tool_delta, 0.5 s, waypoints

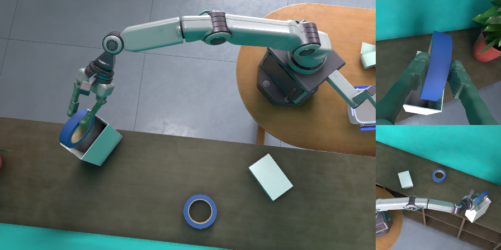R -283 861 205, -50 52 -69, -81 -1 58, 24. Camera 1200, 0 98 20, 100 0 0

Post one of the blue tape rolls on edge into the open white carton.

R447497542494488492494
